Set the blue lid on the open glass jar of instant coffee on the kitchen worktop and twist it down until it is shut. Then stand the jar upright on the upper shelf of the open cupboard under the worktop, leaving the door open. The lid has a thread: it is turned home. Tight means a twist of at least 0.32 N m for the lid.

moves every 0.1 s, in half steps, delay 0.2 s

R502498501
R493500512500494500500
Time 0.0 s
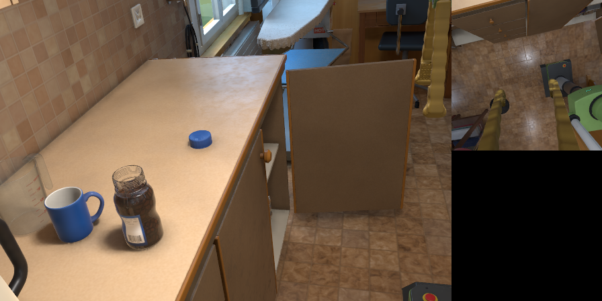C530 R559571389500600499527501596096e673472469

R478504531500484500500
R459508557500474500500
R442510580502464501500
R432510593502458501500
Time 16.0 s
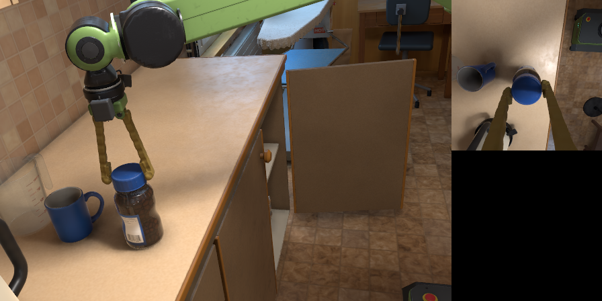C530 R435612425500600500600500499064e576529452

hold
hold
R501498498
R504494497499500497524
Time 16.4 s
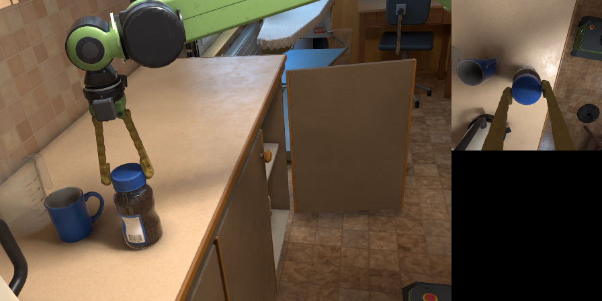C530 R435612425499600500600501510064e576528452

hold
R503494499
hold
hold
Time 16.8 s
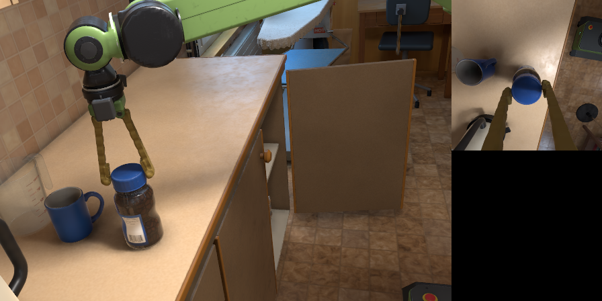C530 R435612425500600500600500510069e576528452

hold
R503498499503496499500
R500498500512484502500
R499498502524468507500
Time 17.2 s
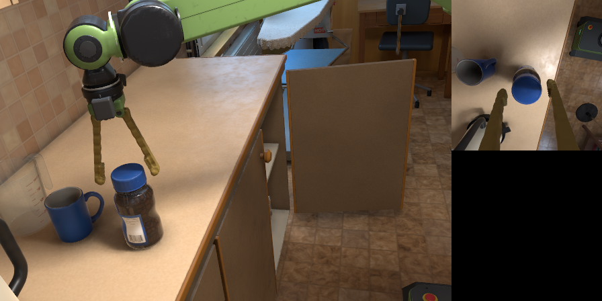C530 R435611425501600500599499510088e576528452

R501498503541452514500
R498498503553442520500
R495498502557438530500
R492498502555438538500
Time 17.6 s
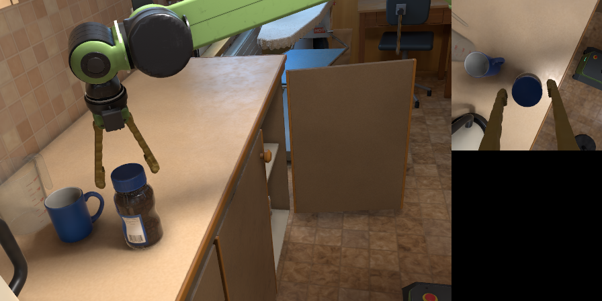C530 R434612426490597522592501538088e578526447

R490496501549440544500
R492496498543442545500
R495496497533454539500
R500496496522466531500
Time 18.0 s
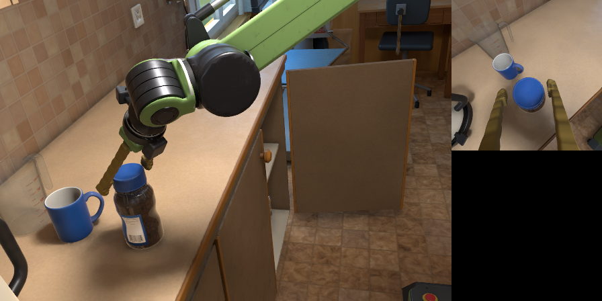C530 R432612427449575542565501576088e591513442

R501498498511482518500
hold
hold
hold
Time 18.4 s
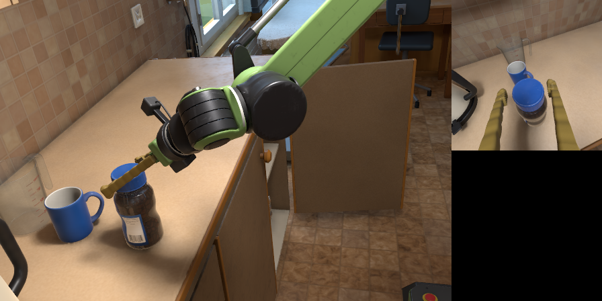C530 R432612426428557539547500588088e597507442

hold
hold
hold
hold
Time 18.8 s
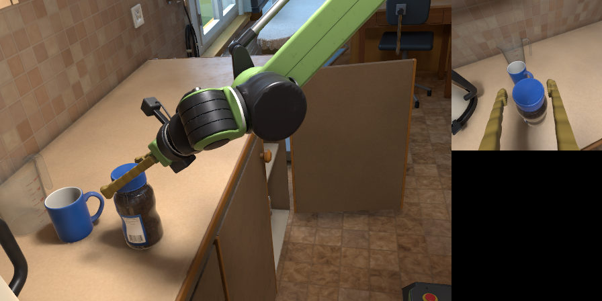C530 R432612426428557539547500588088e597507442

hold
R501502503
R502504505500500500463
hold
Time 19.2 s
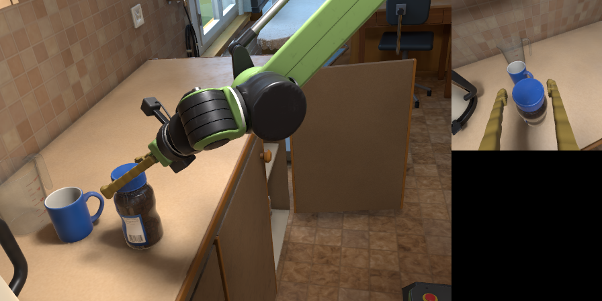C530 R432612426428558539547500588088e597507442

hold
hold
hold
hold
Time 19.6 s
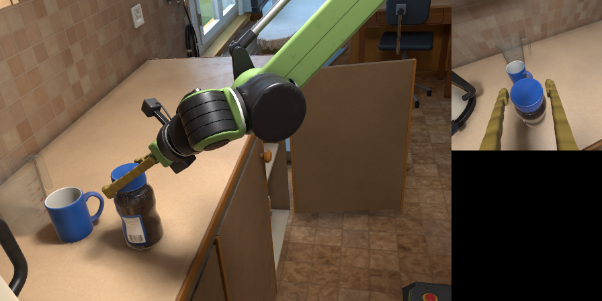C530 R432613427428558539547500588079e597507442

hold
hold
hold
hold
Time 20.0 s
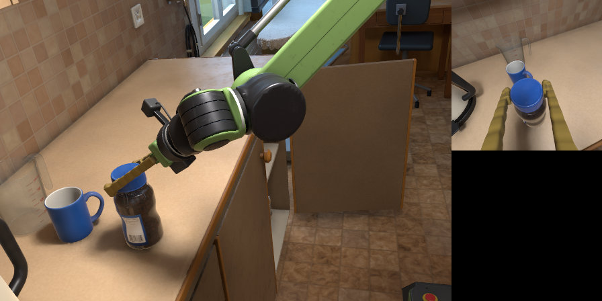C530 R432613427428558539547500588069e597507442

hold
hold
R513484514500498500500
R524468532500496500500
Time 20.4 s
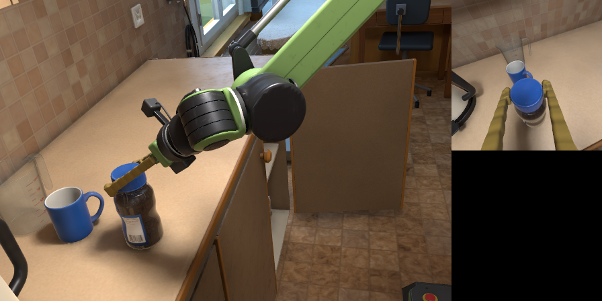C530 R432613427428558539547500588068e597507442

R540456555500494500500
R553456569500492500500
R560468582500492500500
R562480585500492500500
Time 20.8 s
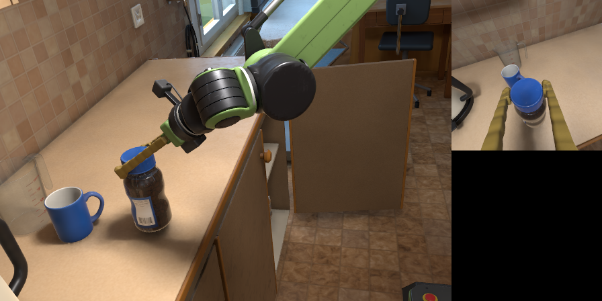C530 R438607436427558536544500590068e603501447

R561490587501492498500
R563494588501494498500
R565496589500492500500
R563496588500492500500
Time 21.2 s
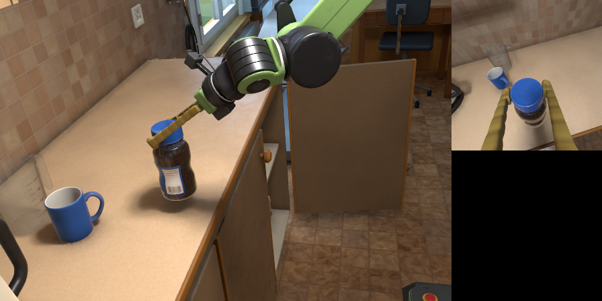C530 R451604455425558531538500593068e616490458

R563494588500492500500
R563494588501492498500
R563494588501492498500
R563494588500492500500
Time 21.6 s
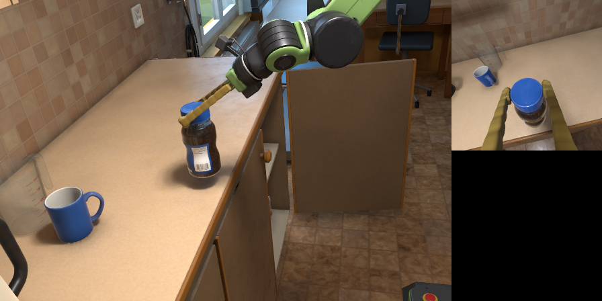C530 R465604475422558525531500595068e627483467

R563494588500492500500
R565496589500492500500
R563494588502492501500
R563494588503494499500
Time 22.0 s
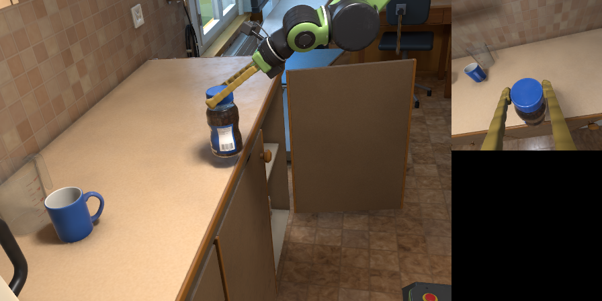C530 R479604495421558519524500597068e638478474

R563494588501494498500
R563496588501492498500
R565496589500492500500
R565494589500492500500
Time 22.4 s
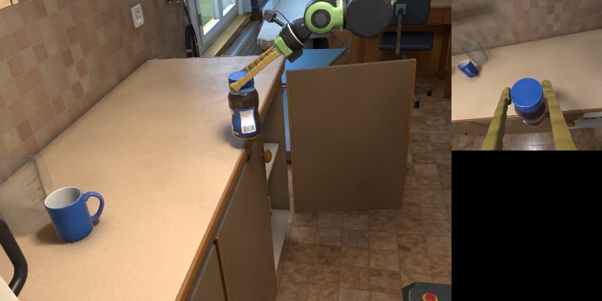C530 R493604515420558514518500598068e648476480

R565494589503492499500
R563496588503492499500
R563496588500492500500
R564496591500492500500
